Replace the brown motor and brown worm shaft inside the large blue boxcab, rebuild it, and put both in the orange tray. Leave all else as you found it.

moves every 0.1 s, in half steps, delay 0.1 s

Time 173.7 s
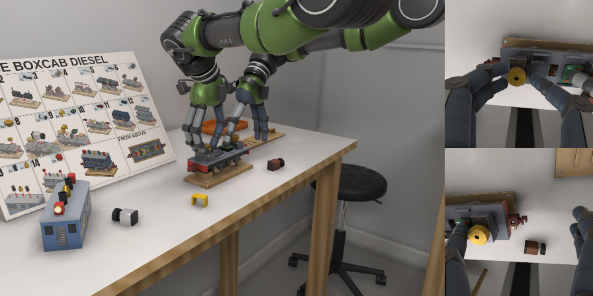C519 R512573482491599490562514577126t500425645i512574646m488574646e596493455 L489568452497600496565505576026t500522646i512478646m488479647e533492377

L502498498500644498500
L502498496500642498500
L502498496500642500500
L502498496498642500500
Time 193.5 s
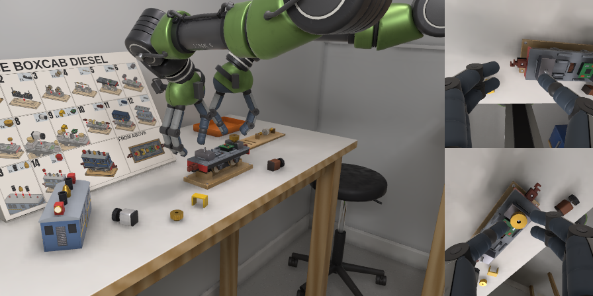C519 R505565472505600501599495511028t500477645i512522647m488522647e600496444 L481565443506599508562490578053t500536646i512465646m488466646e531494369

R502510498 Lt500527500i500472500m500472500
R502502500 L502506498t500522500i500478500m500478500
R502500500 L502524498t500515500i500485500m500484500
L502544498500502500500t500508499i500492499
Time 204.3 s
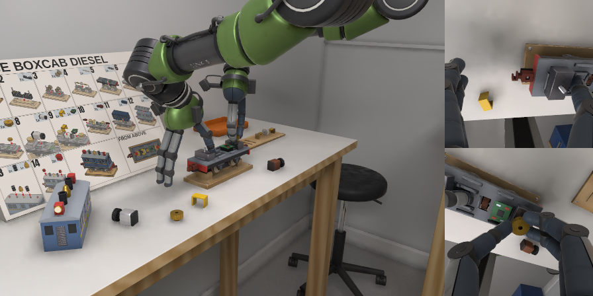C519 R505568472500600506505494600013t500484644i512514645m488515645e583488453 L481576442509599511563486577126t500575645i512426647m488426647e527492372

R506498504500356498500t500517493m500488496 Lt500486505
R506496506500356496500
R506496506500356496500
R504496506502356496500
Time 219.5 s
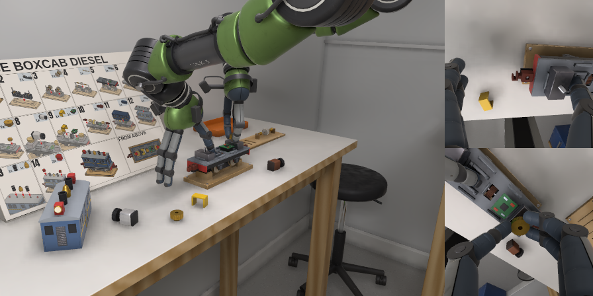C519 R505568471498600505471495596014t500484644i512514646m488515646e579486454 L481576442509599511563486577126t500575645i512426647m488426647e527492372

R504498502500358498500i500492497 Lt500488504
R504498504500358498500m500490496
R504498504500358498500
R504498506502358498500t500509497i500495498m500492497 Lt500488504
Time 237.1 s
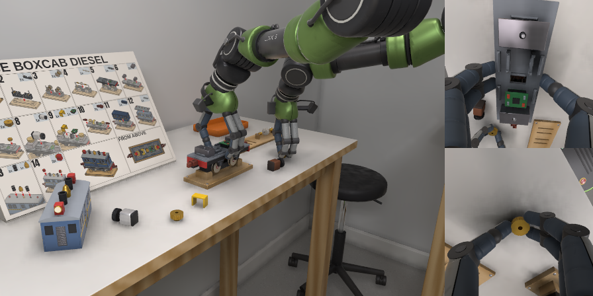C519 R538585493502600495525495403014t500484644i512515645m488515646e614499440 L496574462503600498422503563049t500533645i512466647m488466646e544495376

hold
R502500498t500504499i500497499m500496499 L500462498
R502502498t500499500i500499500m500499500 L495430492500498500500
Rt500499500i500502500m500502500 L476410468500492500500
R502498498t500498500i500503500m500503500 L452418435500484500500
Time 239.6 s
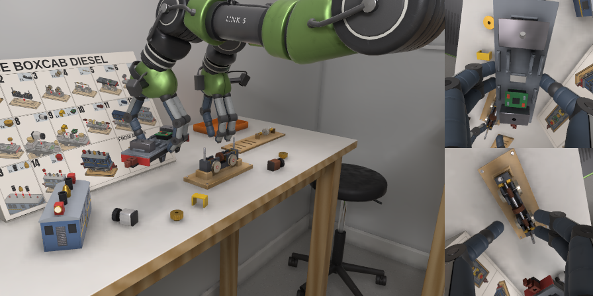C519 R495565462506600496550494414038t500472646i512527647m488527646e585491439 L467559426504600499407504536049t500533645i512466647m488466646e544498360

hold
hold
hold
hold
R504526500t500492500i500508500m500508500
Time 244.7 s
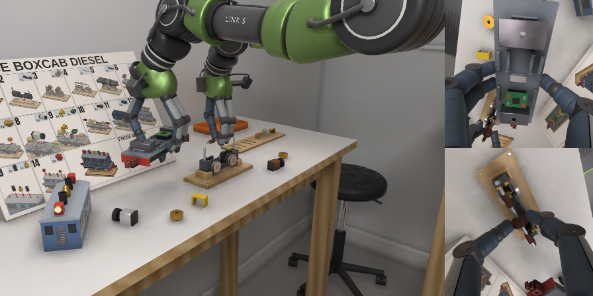C519 R496564462505600495545494411024t500485647i512516649m488535646e587492439 L467559426504600499407504536049t500533645i512466647m488466646e544498360

R596504594500540500500
R603528599500542500500
R605534601500544500500 L502496500
R605534601500544500500
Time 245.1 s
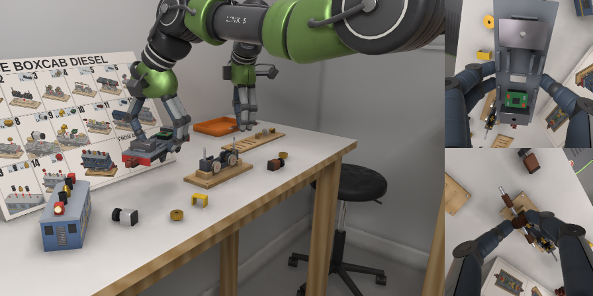C519 R512562478503600494523493403024t500485647i512516649m488535646e597496442 L467559426504600499407504536049t500533645i512466647m488466646e544498360

R605532601500544500500
R603532601500542500500
R603536599502540500500
R592550588502536500500
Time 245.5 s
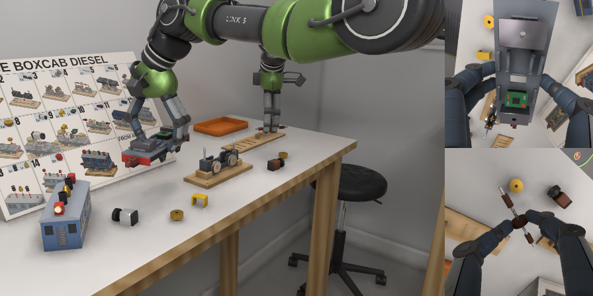C519 R528568494501600492499492400024t500485647i512516649m488535646e606498444 L467559426504600499407504536049t500533645i512466647m488466646e544498360

R577564573502532500500
R547566545502524500500
R524558522502514500500
R508542505502506500500
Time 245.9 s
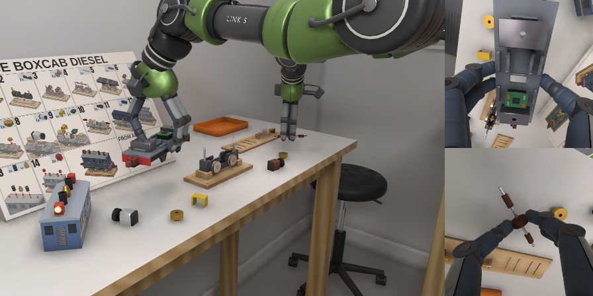C519 R545579510499600492475492403024t500485647i512516649m488535646e608498447 L467559426504600499407504536049t500533645i512466647m488466646e544498360

R502526500
hold
R502504498
R502500498
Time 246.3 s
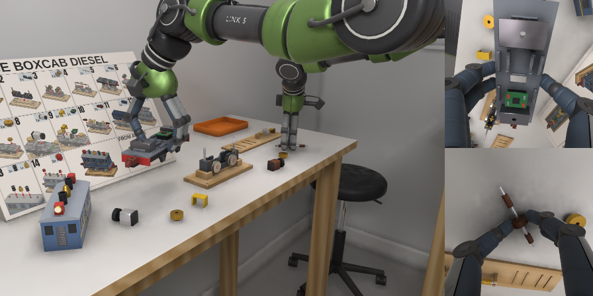C519 R545585510499600493473493404024t500485647i512516649m488535646e606497449 L467559426504600499407504536049t500533645i512466647m488466646e544498360

hold
hold
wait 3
R502496498
hold
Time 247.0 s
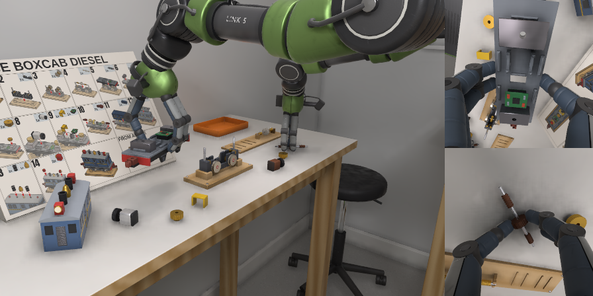C519 R545585510499600493473493404024t500485647i512516649m488535646e606497449 L467559426504600499407504536049t500533645i512466647m488466646e544498360

R502498498
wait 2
R502500498t500500499i500498499
Rt500499500i500499500
R502500498t500498500i500502500m500502500
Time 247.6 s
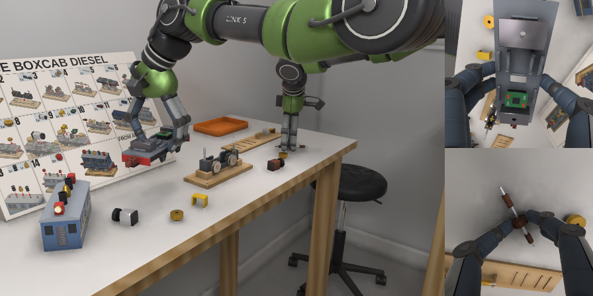C519 R545585510499600493473493404024t500484647i512517649m488535646e606497449 L467559426504600499407504536049t500533645i512466647m488466646e544498360

Rt500498500i500503500m500503500
R502496500t500496500i500504500m500505500
R502488500t500488499i500510499m500508500
R500460500500492500500t500479499i500518498m500516500
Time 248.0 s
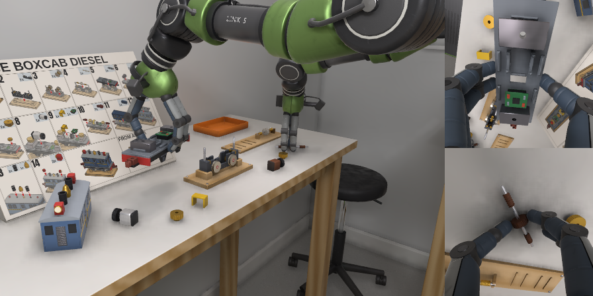C519 R545585510499600493473493404030t500481647i512520649m488539646e606497449 L467559426504600499407504536049t500533645i512466647m488466646e544498360

R496434506500480500500t500482499m500513500
R480428535500456500500t500489499m500507500
R462440569500432498500m500499500
R445470600500414498500i500501499m500496500
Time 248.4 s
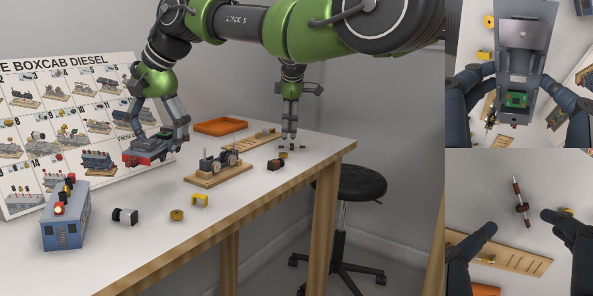C519 R543575514500600493490493401063t500463646i512536647m488551647e608498447 L467559426504600499407504536049t500533645i512466647m488466646e544498360

R437498612502410498500m500494500
R439514608502420500500m500493500
R450514592502438500500m500493500
R470508558502462502500m500492500
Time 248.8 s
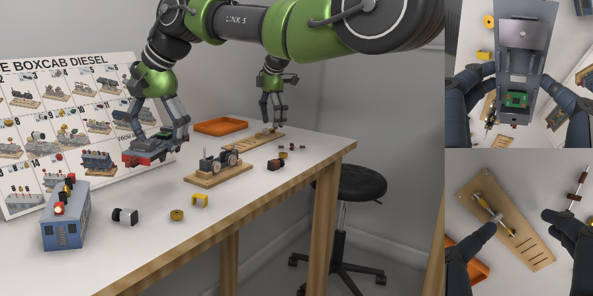C519 R534574531505600494536493407061t500463645i512536646m488546647e598493460 L467559426504600499407504536049t500533645i512466647m488466646e544498360

R488502525m500493500
R500498504m500494500
hold
hold
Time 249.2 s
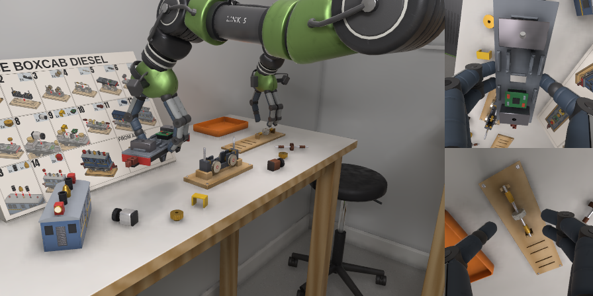C519 R530575538505600496551494414057t500463645i512536646m488537647e593488467 L467559426504600499407504536049t500533645i512466647m488466646e544498360

R500520496
R498540494
R498544494
R500532494
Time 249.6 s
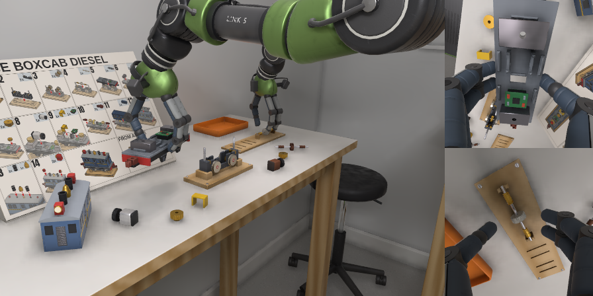C519 R530580538505600495550493414056t500463645i512536646m488536647e592487468 L467559426504600499407504536049t500533645i512466647m488466646e544498360

R502516494
hold
R502498498
hold
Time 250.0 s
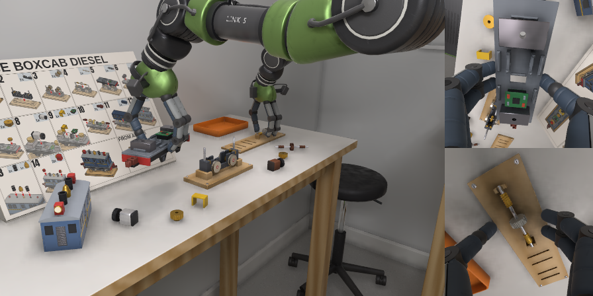C519 R529583538505600496550494414056t500463645i512536646m488536647e590486470 L467559426504600499407504536049t500533645i512466647m488466646e544498360

hold
Rt500508500i500494500
Rt500505501i500497501
Rt500505501i500497501
Rt500505501i500497501 Lt500470491i500528491m500528491
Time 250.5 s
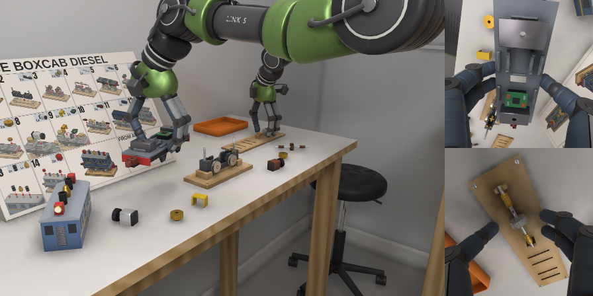C519 R529583538505600496550494414050t500467646i512533647m488536647e590486470 L467559426504600499407504536049t500533645i512466647m488466646e544498360

Rt500506500i500497501
Rt500507500i500497501
Rt500507500i500497501
R502498498t500507500i500496501
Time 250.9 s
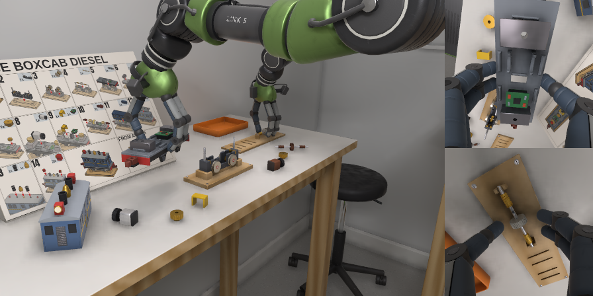C519 R529583538505600496550494414044t500472646i512531648m488536647e590486470 L467559426504600499407504536049t500534645i512467646m488467646e544498360

Rt500507500i500495501
Rt500507499i500495500
Ri500494500
Ri500494499
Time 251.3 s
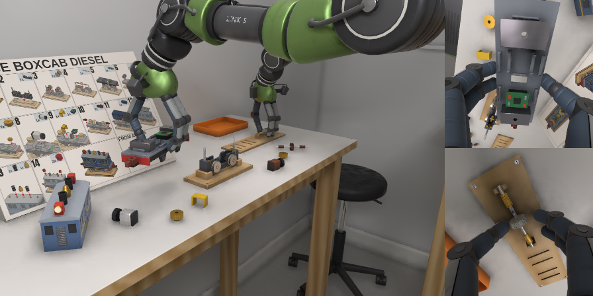C519 R529583538505600496550494414033t500481646i512526649m488536647e590486470 L467559426504600499407504536049t500534645i512467646m488467646e544498360

Ri500494499
Rt500501500i500494499
Rt500502500i500494499
Rt500503500i500495499
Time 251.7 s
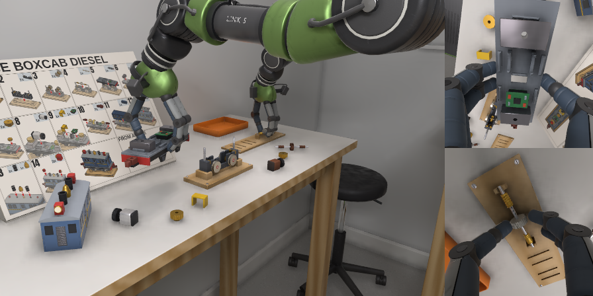C519 R529583538505600496550494414027t500483646i512519648m488536647e590486470 L467559426504600499407504536049t500534645i512467646m488467646e544498360

Rt500504500i500495499
Ri500495499
Rt500503499i500495500
Rt500503498
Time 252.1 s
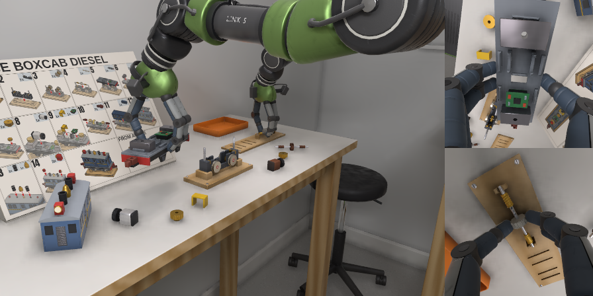C519 R529583538505600496550494414025t500485646i512516648m488536647e590486470 L467559426504600499407504536049t500534645i512467646m488467646e544498360

Rt500502498
R502494498t500501498
R502488498
R502478498
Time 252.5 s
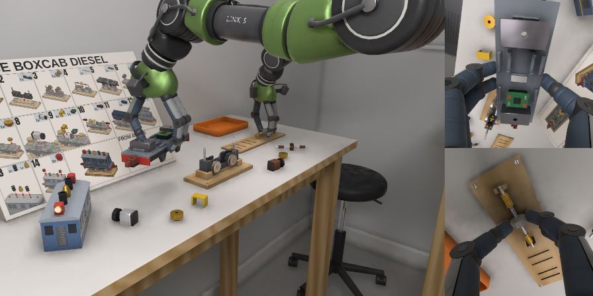C519 R529583538505600496550494414025t500484645i512516649m488536647e590486470 L467559426504600499407504536049t500534645i512467646m488467646e544498360

R502472498 Lt500469490i500526492m500526492
R502464498
R502464498
R502472498
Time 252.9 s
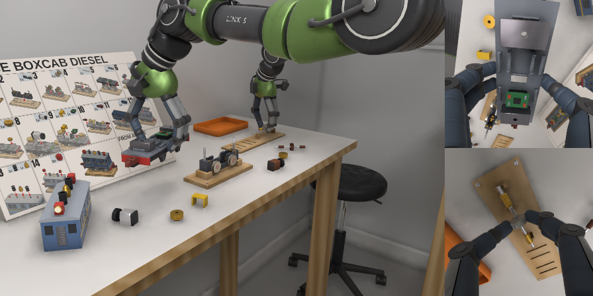C519 R529579537505600496550494414025t500484645i512515649m488536647e592488468 L467559426504600499407504536049t500534645i512467646m488467646e544498360

R502486498
hold
hold
R488490467
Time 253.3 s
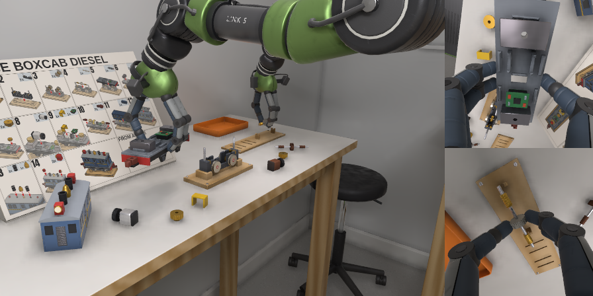C519 R529576537505600496550494414025t500484645i512515649m488536647e593489467 L467559426504600499407504536049t500534645i512467646m488467646e544498360

R471480432
R455472393
R447466371502502498500
R443466360
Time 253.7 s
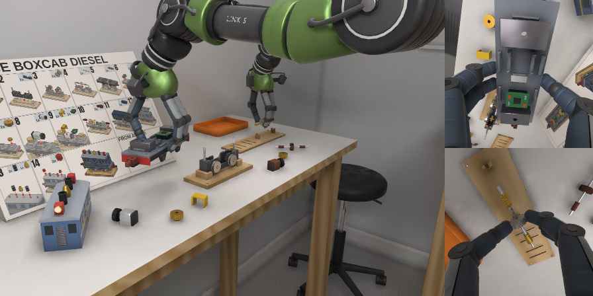C519 R525573528505600496550494414025t500484645i512515649m488536647e594491461 L467559426504600499407504536049t500534645i512467646m488467646e544498360

R440466358
R438466358
R438466358
R440466358
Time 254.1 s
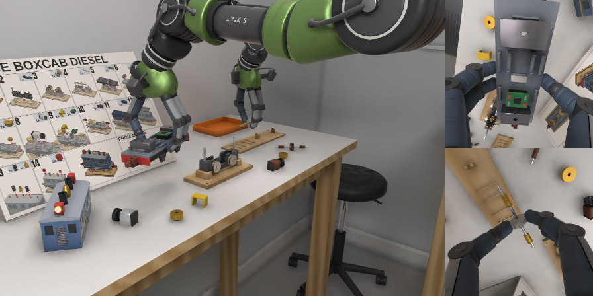C519 R514567503506600497550494413025t500484645i512515649m488536647e595494450 L467559426504600499407504536049t500534645i512467646m488467646e544498360

R440466358500502500500
R440472358
R441484362
R454508387
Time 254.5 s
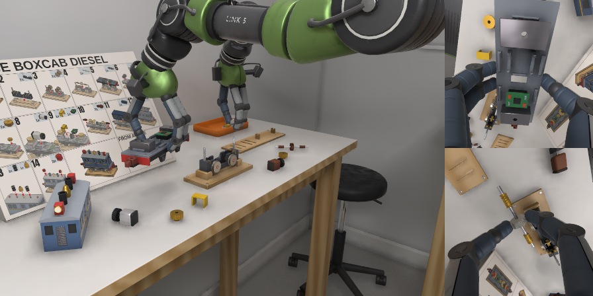C519 R502562478506600497549495413025t500484645i512515649m488536647e591494443 L467559426504600499407504536049t500534645i512467646m488467646e544498360

R466526418
R485528457498500498500
R495514482
hold
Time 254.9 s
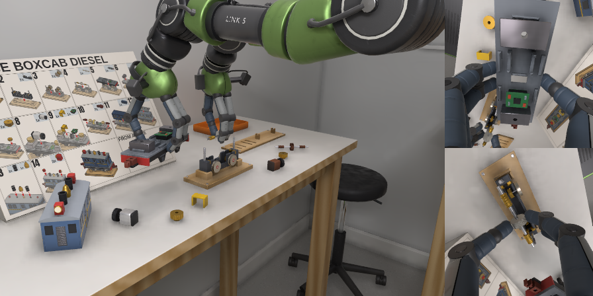C519 R495564462506600497549494413025t500484645i512515649m488536647e584491439 L467559426504600499407504536049t500534645i512467646m488467646e544498360

hold
hold
hold
hold
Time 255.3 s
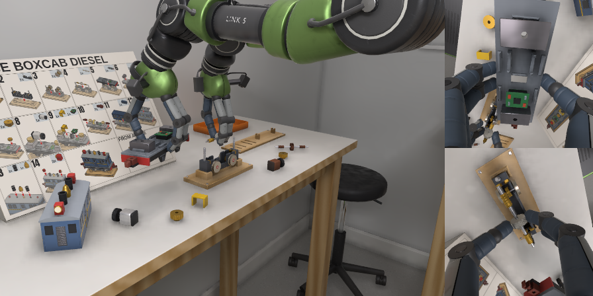C519 R495565461507600497549494413025t500484645i512515649m488536647e584491439 L467559426504600499407504536049t500534645i512467646m488467646e544498360

hold
R502498502
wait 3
R504504498502500500500
R504510498504502500500
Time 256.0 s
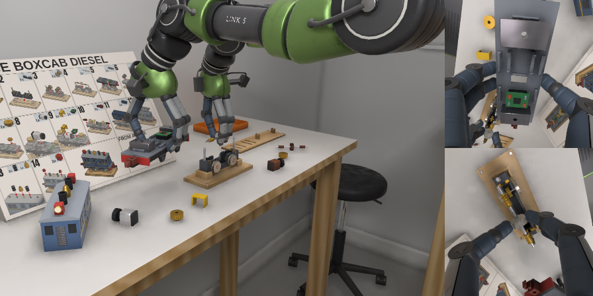C519 R495565461507600496549493413025t500484645i512515649m488536647e584491439 L467559426504600499407504536049t500534645i512467646m488467646e544498360

R504528498
R504542498
R504544500
R502536500
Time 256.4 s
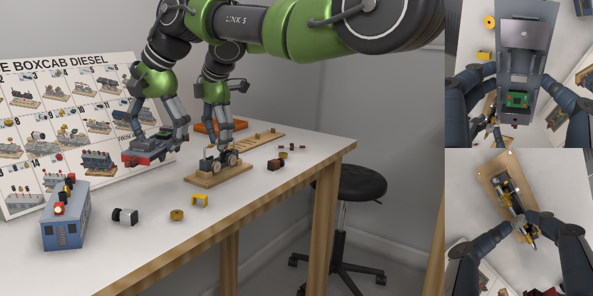C519 R495570461507600498548495412025t500484645i512515649m488536647e583490439 L467559426504600499407504536049t500534645i512467646m488467646e544498360

R502526500
R504518500
R504512500
R502508500
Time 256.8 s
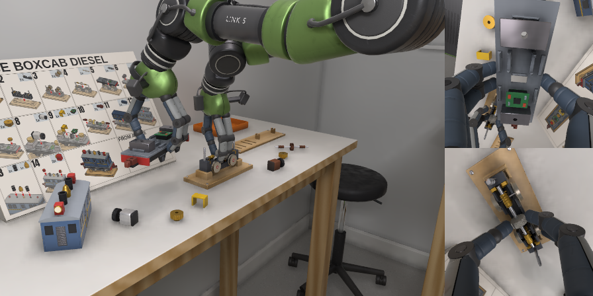C519 R495576461507600498548495412025t500484645i512515649m488536647e580489439 L467559426504600499407504536049t500534645i512467646m488467646e544498360

R502504500
hold
hold
R502502500t500500501i500497499
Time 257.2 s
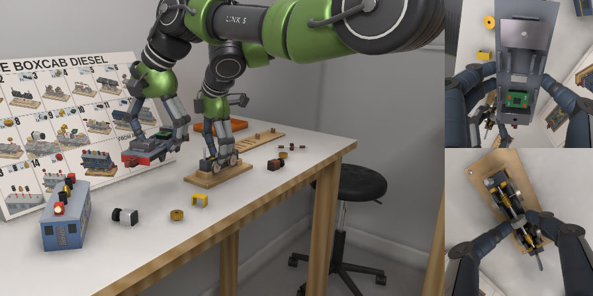C519 R495577461507600498548495412025t500484645i512516649m488536647e580489439 L467559426504600499407504536049t500534645i512467646m488467646e544498360

Ri500499500
Rt500499500i500501500m500501500
Rt500498499i500502500m500503500
R504496500t500497499i500504500m500504500
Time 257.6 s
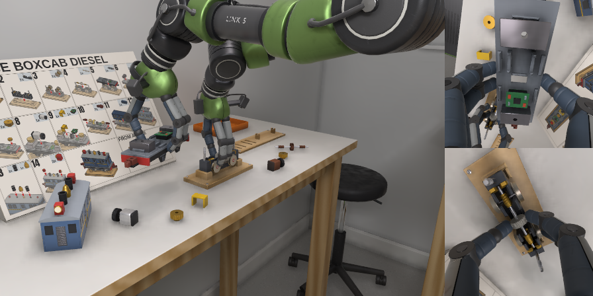C519 R495577461507600498548495412026t500483645i512516649m488536647e579488439 L467559426504600499407504536049t500534645i512467646m488467646e544498360

R504488500t500495500i500505500m500505500
R504462500t500484501i500518498m500512500
R508438503t500483501i500519498
R534430522500506502500i500515498m500506500
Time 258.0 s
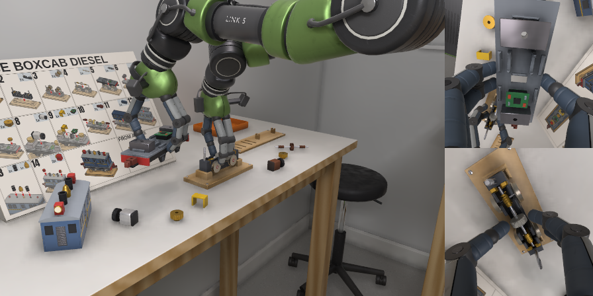C519 R495576461507600498548495412033t500480645i512520649m488540647e581489439 L467559426504600499407504536049t500534645i512467646m488467646e544498360

R563444542498512502500t500493500i500507499m500499500
R590480564498518502500t500497500m500496500
R605512575498522504500m500494500
R612536581500524504500m500493500
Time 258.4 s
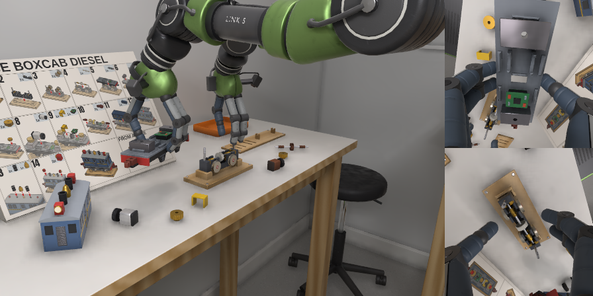C519 R503565467506600497543495410060t500464646i512536647m488547647e592494440 L467559426504600499407504536049t500534645i512467646m488467646e544498360

R612540583500524504500m500493500
R612542581500524504500m500493500
R607540579500524504500
R597536568500520502500
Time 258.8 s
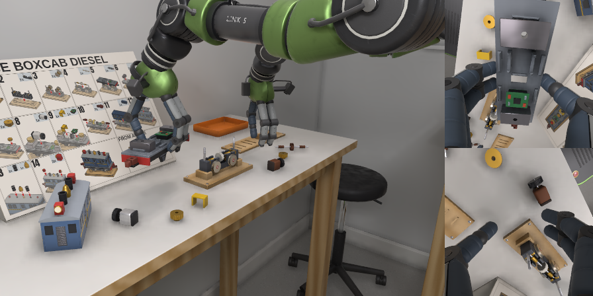C519 R523572482502600496529495404057t500463646i512536647m488539647e608499440 L467559426504600499407504536049t500534645i512467646m488467646e544498360

R578528555502514502500
R548516533
R523506515
R506500504
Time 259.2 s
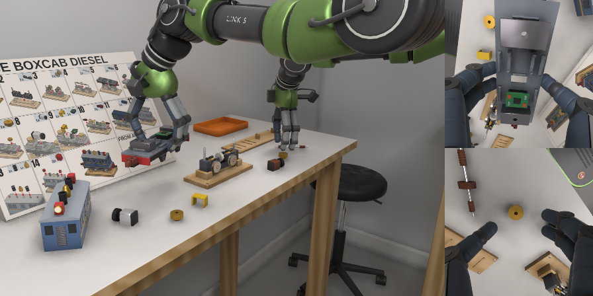C519 R538578492500600496520496402056t500463646i512536647m488537647e616500439 L467559426504600499407504536049t500534645i512467646m488467646e544498360

hold
hold
hold
R502500498t500504500i500496500m500496500 L521490521500504500500
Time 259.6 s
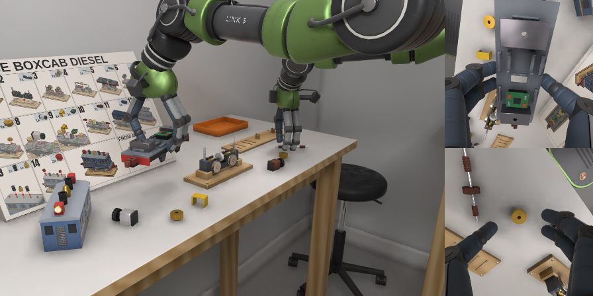C519 R538578493500600496520496402056t500463646i512536647m488537647e616500439 L467559426504600499407504536049t500534645i512467646m488467646e544498360

R502504498t500512500i500488500m500488500 L541488547500510500500
Rt500512500i500488500m500488500 L563490578500518502500
R502508500t500501500i500499500m500499500 L579498597500522502500
R500518500t500505499i500496499m500496499 L587504608500526502500
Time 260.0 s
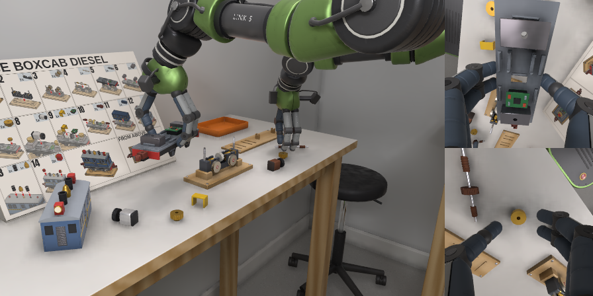C519 R538579492501600496519496402044t500470646i512531647m488531647e616500439 L471558431504600499408504539049t500534645i512467646m488467646e545498362

R500528500498502500500t500503500i500496500m500496500 L590510610502528502500
R500532498t500505499i500495499m500496499 L585520603502528500500
R500528498t500507498i500494499m500494499 L576528593502524500500
R502518498t500501500i500498500m500498500 L557536568502518500500
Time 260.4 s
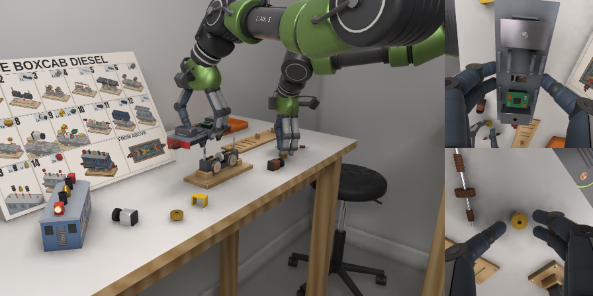C519 R538583493501600496519495402032t500476645i512524647m488525647e614500440 L488560452502600498417503555049t500534645i512467646m488467646e545497369

Rt500503500i500498500m500498500 L539534544502512500500
Rt500497501i500501500m500501500 L519522519
Rt500498501m500500501 L508508505
hold
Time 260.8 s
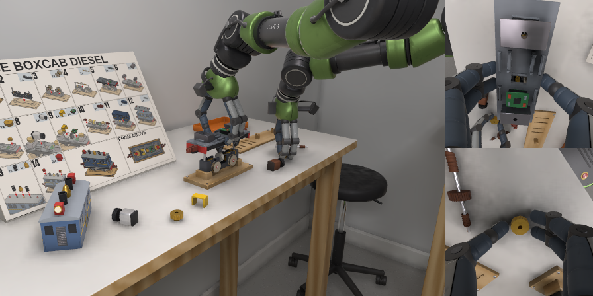C519 R538586493501600495519495402027t500478645i512522646m488522646e614499440 L497566462502600498422503563049t500534645i512467646m488467646e545495374

hold
Ri500500501
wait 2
Ri500499500
hold
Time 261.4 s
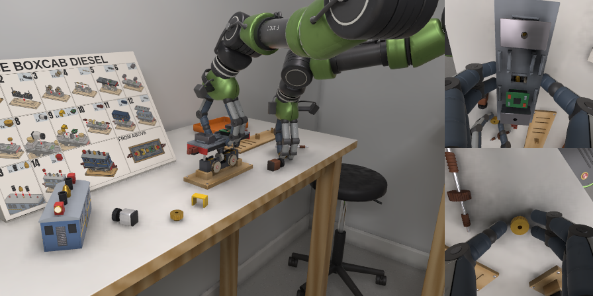C519 R538586493501600495519495402029t500476646i512523647m488523647e614499440 L497567462502600499422502563049t500534645i512467646m488467646e545495374

hold
L500502496
L500506494
L500506494
L500506496500500502500
L500504496
